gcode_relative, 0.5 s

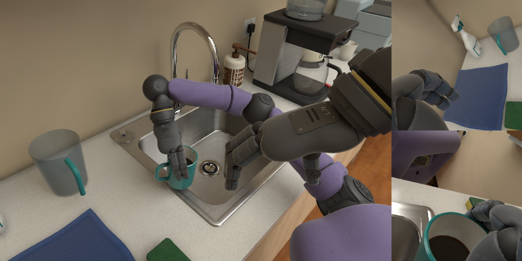R 534 -370 264, -19 0 -98, -14 99 2, 72, tips 17 1 106, 26 88 106, 7 88 106. L 406 -80 537, 0 0 -100, -100 0 0, 83, tips 17 11 104, 26 -92 107, 7 -92 107. Camera 509 146 789, -2 -78 -63, -100 0 3

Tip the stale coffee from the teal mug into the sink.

T1 G91 G1 X-19.3 Y-41.2 Z-4.3 A-1.0 B-1.6 C17.0 S56.7
